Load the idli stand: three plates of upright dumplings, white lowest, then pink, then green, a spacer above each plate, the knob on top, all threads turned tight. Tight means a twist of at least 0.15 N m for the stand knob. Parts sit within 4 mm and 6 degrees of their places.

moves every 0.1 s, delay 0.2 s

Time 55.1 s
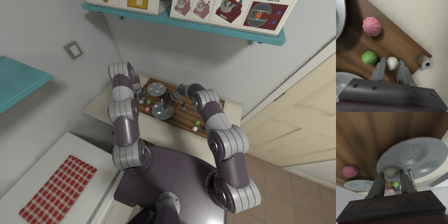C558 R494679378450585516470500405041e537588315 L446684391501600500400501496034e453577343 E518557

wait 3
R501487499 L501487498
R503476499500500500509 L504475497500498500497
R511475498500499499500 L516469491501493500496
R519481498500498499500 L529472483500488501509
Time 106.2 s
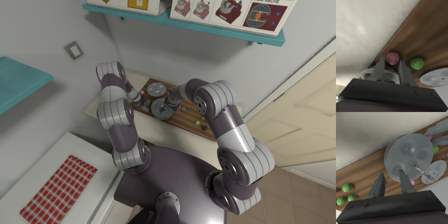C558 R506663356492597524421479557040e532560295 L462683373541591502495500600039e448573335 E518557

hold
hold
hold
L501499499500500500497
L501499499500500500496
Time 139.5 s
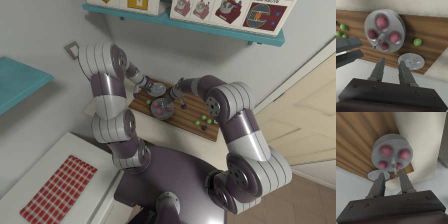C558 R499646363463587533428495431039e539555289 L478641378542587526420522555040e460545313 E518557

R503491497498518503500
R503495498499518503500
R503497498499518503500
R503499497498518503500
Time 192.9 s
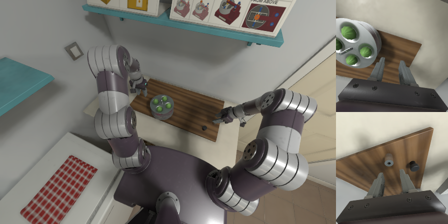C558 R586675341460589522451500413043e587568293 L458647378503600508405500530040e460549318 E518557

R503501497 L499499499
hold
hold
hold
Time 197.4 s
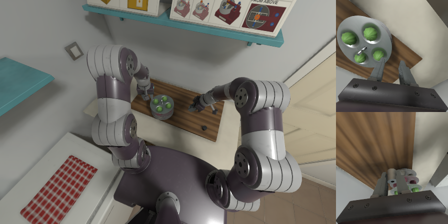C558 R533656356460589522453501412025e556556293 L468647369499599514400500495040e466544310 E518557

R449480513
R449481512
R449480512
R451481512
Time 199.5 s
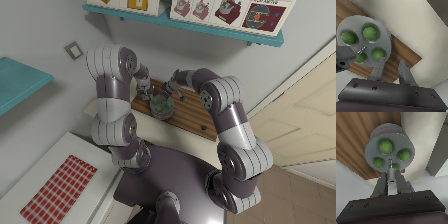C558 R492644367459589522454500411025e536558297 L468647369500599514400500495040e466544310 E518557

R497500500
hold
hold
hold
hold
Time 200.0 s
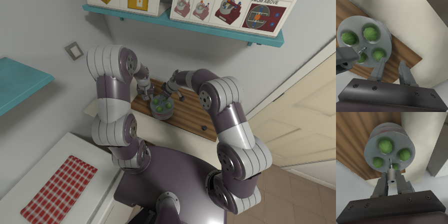C558 R491645367459589522454500411025e536558297 L468648369500599514400500495040e467544310 E518557

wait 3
R500501499
R500504499
R500506499
R500505499
R500503498
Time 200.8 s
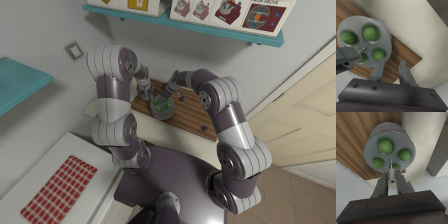C558 R491646367459589522454500411025e535559298 L468648369500599514400500495040e467544310 E518557

hold
hold
hold
R501506499
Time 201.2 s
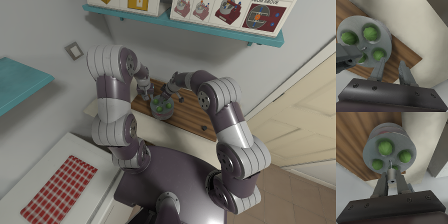C558 R490647367459589522454500411025e535560298 L468648369500599514400500495040e467544310 E518557

R501514499
R501518499
R501518499
R501514499
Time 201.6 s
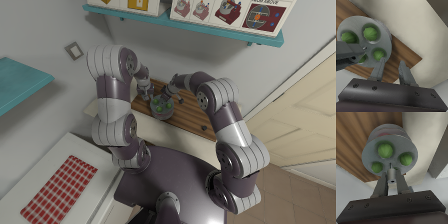C558 R490652367459589522454500411025e535562300 L468648369500599514400500495040e467544310 E518557

R501510498
R501504499
R501501499
hold
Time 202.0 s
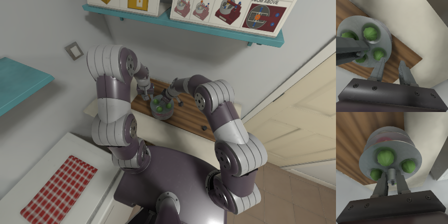C558 R491657367459589522454500411025e534565301 L468648369500599514400500495040e467544310 E518557

hold
R501499498500500500510
R500499498500500500505
hold
R501498499
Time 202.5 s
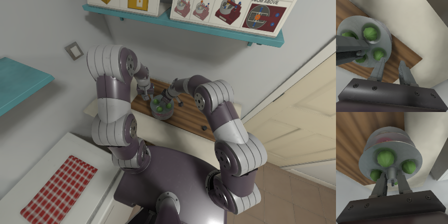C558 R491658367459589522454500411030e534565301 L468648369500599514400500495040e467544310 E518557

hold
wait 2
R506489496 L504497500499496500503
R513478492 L507495501498492499500
R525472488 L511495501497487499500
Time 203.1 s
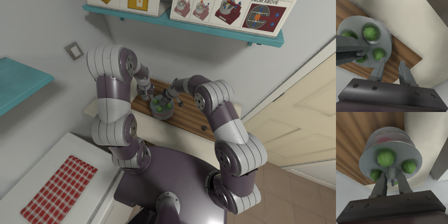C558 R491657367459589522454500411030e535564301 L469647369500599514400500495040e467544310 E518557

R537475484499501499500e519474485 L513497502496484499500e503503504
R548488482498502497500 L514501502496482499500e506507510
R553502483498502496500 L515504503496482499500e507507513
R556509483497502496500 L514506503495482499500e506508514
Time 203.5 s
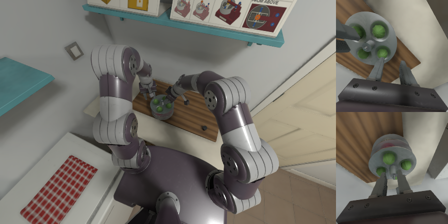C558 R502647362460589522453500412030e542554294 L473646371499600508403501475043e469546313 E518557

R557511482497503496500 L513507503496483498500e506509513
R557511482497503496500 L511505502497487498500e504507510
R557510481497503495500 L508503501498491499500e503505507
R557510481497503495500 L504501499499495500500e502503504
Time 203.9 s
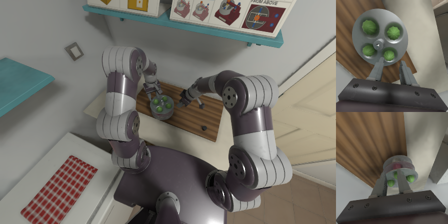C558 R525651355465591520450500414030e552551291 L478650372500600502413501451043e471550318 E518557

R557510482497503495500 Le501502501
R557510483497503496500
R557511482497503496500
R557511481497503495500
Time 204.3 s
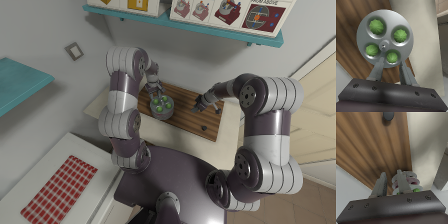C558 R548654349471594518446500416030e561551289 L480650372500600500416500446043e471550319 E518557

R557510481497503495500
R556510482497503495500
R556510482497503495500
R555510483498503495500
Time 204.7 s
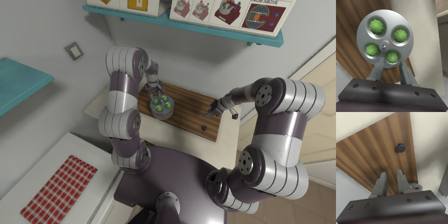C558 R572659342476596516443499418030e571552288 L480650372500600500416500446043e471550319 E518557

R553509483498503496500
R542507486498502496500
R530505489498501497500
R516503494
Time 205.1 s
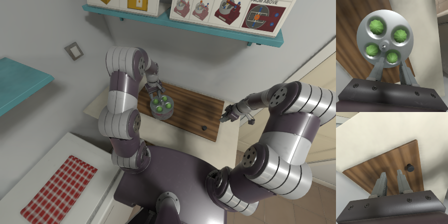C558 R594662336481597514440500420030e581555287 L480650372500600500416500446043e471550319 E518557

hold
hold
hold
hold
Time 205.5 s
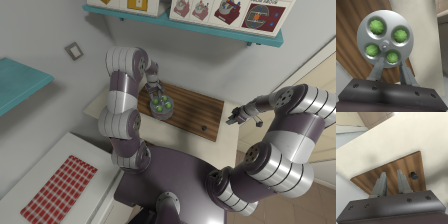C558 R599664334483598513439500420030e583556287 L480650372500600500416500446043e471550319 E518557

hold
R499499499 L499499500
L498500500
hold
hold
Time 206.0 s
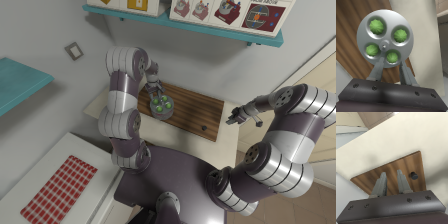C558 R599664334483598513439500420030e583556287 L479650373500600500416500446043e471550319 E518557

R499499499
L500500499500500500497
L500508498
L500517498
L500520499
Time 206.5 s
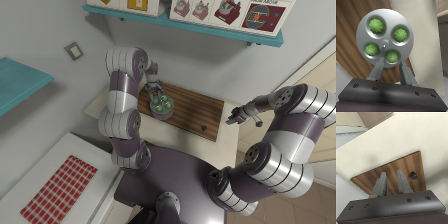C558 R599664334484598513439500420030e583555287 L479651373500600500416500446040e471551320 E518557

L499516500
L499509499
hold
hold
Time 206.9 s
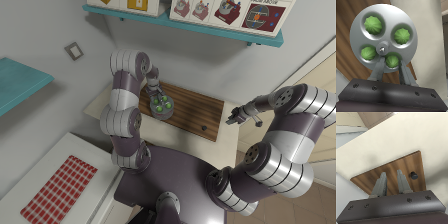C558 R599664334484598513439500420030e583555287 L479658373500600500416500446040e472554323 E518557

L500499499
hold
hold
L500499499500500500497
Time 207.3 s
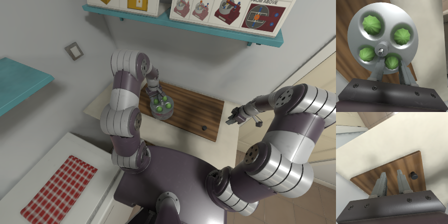C558 R599664334483598513439500420030e583555287 L479659373500600500416500446040e472554323 E518557

L499499499500500500496
hold
hold
L500499499500500500497
L500499499500500500496
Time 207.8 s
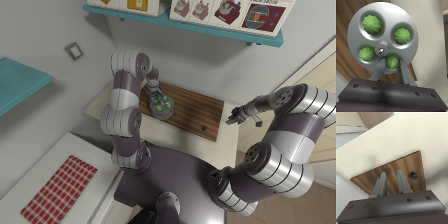C558 R599664334483598513439500420030e583555287 L479659373500600500416500446036e472554323 E518557

hold
hold
hold
hold
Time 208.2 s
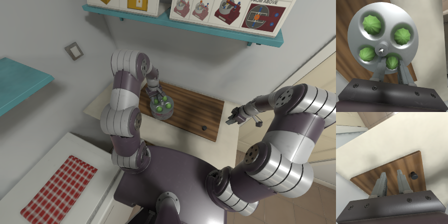C558 R599664334483598513439500420030e583555287 L479659373500600500416500446033e472554323 E518557

L500498499
L500496499
L500496498
L499497497
L499499497
L499500498
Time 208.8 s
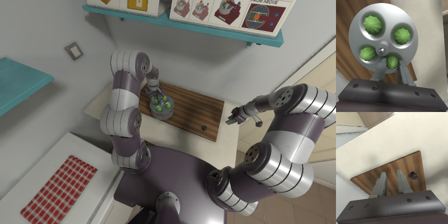C558 R599664334483598513439500420030e583555287 L479658372500600500416500446033e472554322 E518557

L500502498
L500502499
L500501499
L499500499501500499508
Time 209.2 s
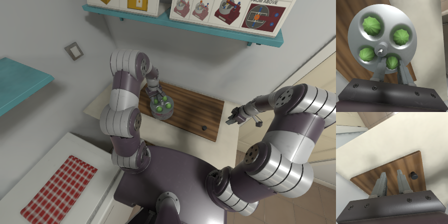C558 R599664334484598513439500420030e583555287 L479658372500600500416500446033e472554322 E518557

L499499499
L499499499500500500500
L500499499
hold
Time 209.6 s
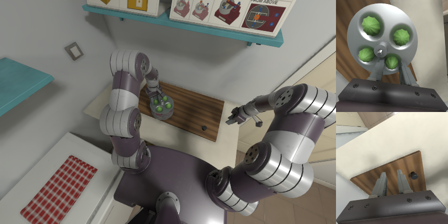C558 R599664334483598513439500420030e583555287 L479659372501600500416501446041e471554322 E518557

hold
hold
L499487499
L499474499500500500507
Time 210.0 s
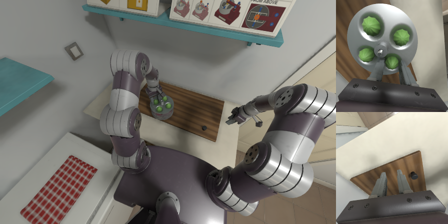C558 R599664334483598513439500420030e583555287 L479659372500600500416500446041e471554322 E518557

L501461498
L505455496500502500500
L521465489500506500500
L538481481500511500500
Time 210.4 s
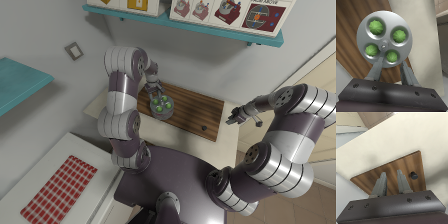C558 R599664334484598513439500420030e583555287 L480644371500600500415500447048e471547315 E518557

L548493476499514500500
L551497475499515500500
L550500475500515500500
L550500474500515499500
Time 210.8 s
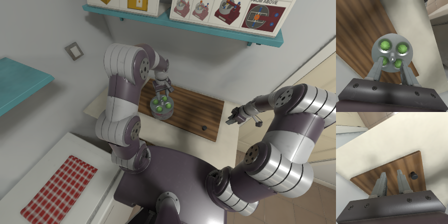C558 R599664334484598513439500420030e583556287 L498639363500600500407500463048e478544309 E518557

L550500474499515499500
L550500474499515499500
L551500474500515499500
L551500474500515499500
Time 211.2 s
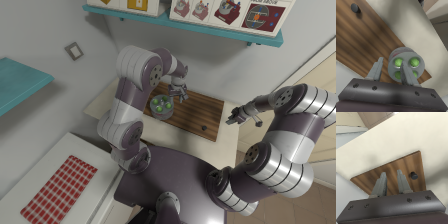C558 R599664334484598513439500420030e583555287 L519639353500600500401500484048e486544305 E518557

L550500474499515499500
L551500475499515499500
L550501475500515499500
L550504475500515499500
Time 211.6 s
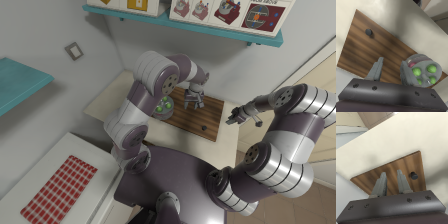C558 R599664334484598513439500420030e582556287 L540639342500600500400500505048e496547302 E518557

L547513476500514499500
L542525478500513499500
L529539484500509499500
L517549491499506499500
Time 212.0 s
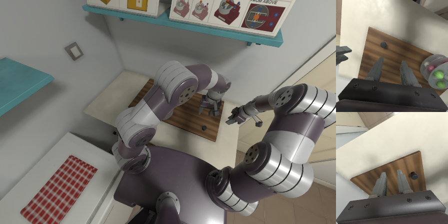C558 R599664334484598513439500420030e582555287 L559644333499600500403499525048e508554301 E518557

L507553495
L501550498
L498540499
L498529499
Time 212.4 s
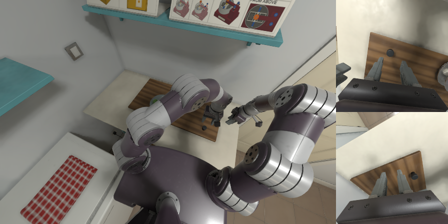C558 R599664334483598513439500420030e582555287 L564665331499600499405500530048e517565304 E518557

L499516499
hold
hold
hold
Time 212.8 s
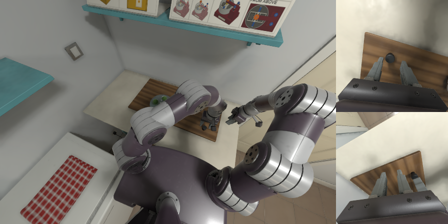C558 R599664334483598513439500420030e582555287 L564673331500600500405500530048e519569305 E518557

hold
hold
hold
L498499500
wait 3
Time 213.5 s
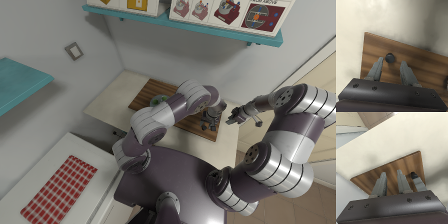C558 R599664334483598513439500420030e582555287 L564673331500600500405500530048e519569305 E518557

L501506499501500500497
L504513499501500500496
L503518499500500500500
L502517499500500499497
L499516499
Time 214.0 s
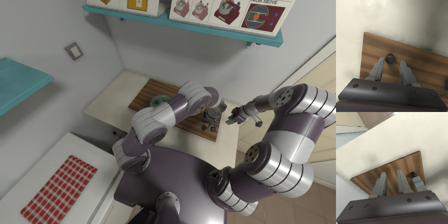C558 R599664334483598513439500420030e582555287 L565677331500600500405500530044e522573306 E518557

L498514499500500500497
L499508499
hold
hold
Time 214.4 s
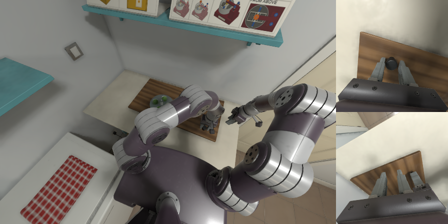C558 R599664334483598513439500420030e582555287 L565684331500600500405500530038e523577307 E518557

hold
L498499499500500499462
hold
L499499500500500500500
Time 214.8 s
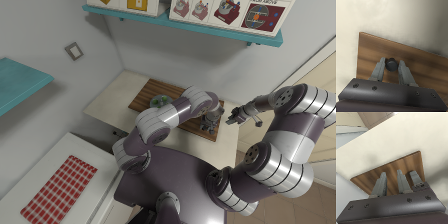C558 R599664334483598513439500420030e582555287 L566684330500600500405500530031e523577307 E518557

hold
hold
hold
L498487499
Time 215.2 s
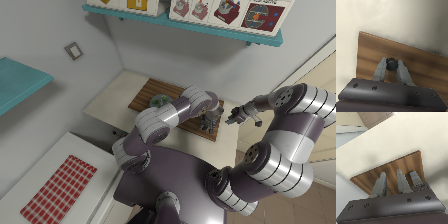C558 R599664334483598513439500420030e582555287 L566684331500600500405500530030e523577307 E518557

L496475501
L485466506
L473464512
L462467517
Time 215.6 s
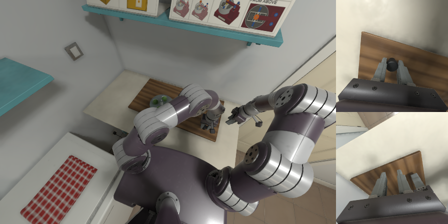C558 R599664334483598513439500420030e582555287 L564677331500600500405500530030e519570306 E518557

L456473520
R499499500 L453477522
L453477522
L453477522
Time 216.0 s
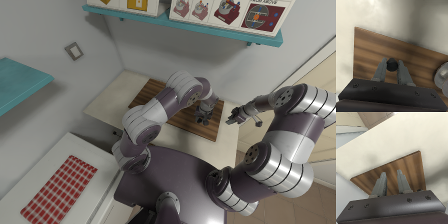C558 R599664334483598513439500420030e582556287 L549665339501600500405501530030e507559308 E518557

L453477522
L453477522
L453477522
L452477522
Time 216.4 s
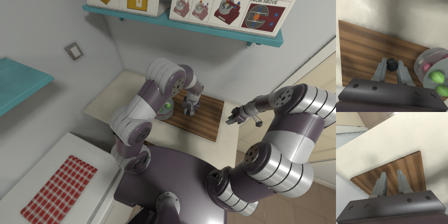C558 R599664334483598513439500420030e582556287 L530656348501600500405501530030e494551309 E518557

L452477522
L453477522
L454477522
L455477522
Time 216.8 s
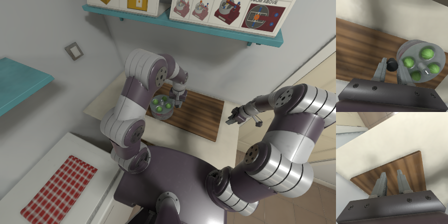C558 R599664334483598513439500420030e583556287 L511646357501600500405501530030e483546309 E518557

L457480520
L468490515
L480500509
L490503504
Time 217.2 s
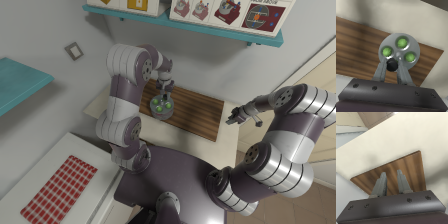C558 R599664334483598513439500420030e583556287 L494638366501600500405501530030e475545310 E518557

hold
hold
hold
hold
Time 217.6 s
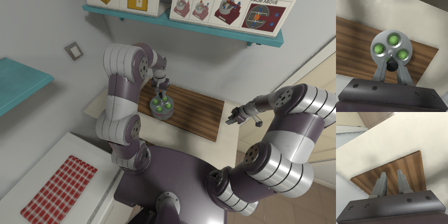C558 R599664334483598513439500420030e583556287 L490639368500600500405500530030e475545311 E518557

L499500499500489500500
L499500499500476500500
L500499499500463500500
L500499499500455500500
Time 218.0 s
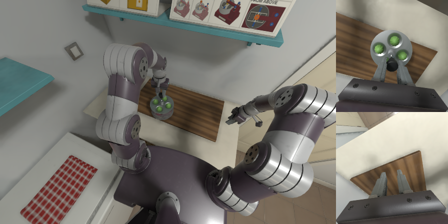C558 R599664334483598513439500420030e583556287 L490639368500600500401500514030e475545311 E518557

L500499499500451500500
L499499499500450500500
L499499499501450500500
L499499499501449500500
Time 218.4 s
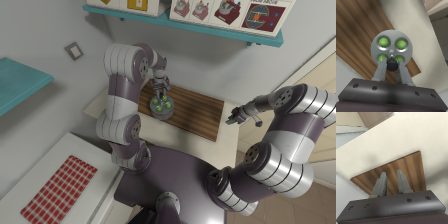C558 R599664334483598513439500420030e583556287 L490639368500600500414500448030e475545312 E518557

L500499499501449500500
L500499499500450500500
L499499499500450500500
L499499499500449500500
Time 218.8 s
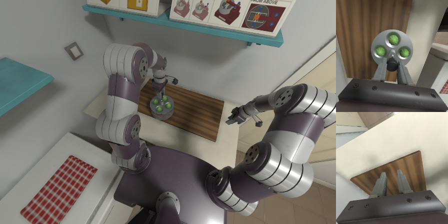C558 R599664334483598513439500420030e583556287 L490639368500600500471500404030e475545311 E518557

L499499499501449500500
L500499499501450500500
L500499499500450500500
L499500499500451500500
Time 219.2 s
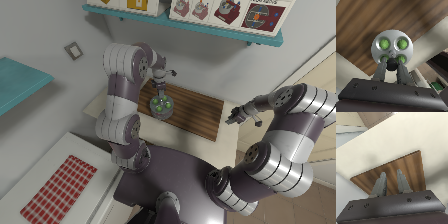C558 R599664334483598513439500420030e583556287 L490639368500600500542500409030e475545311 E518557

L499500499500458500500
L499499499500469500500
L500499499500483501500
L500499499500494501500
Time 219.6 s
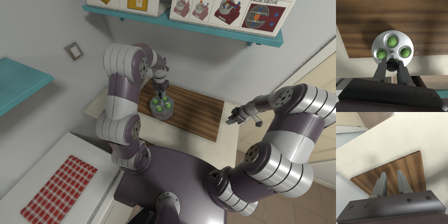C558 R599664334483598513439500420030e583556287 L490639368501600500586499449030e475545311 E518557

hold
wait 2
L499503498
L500507498
L501509498
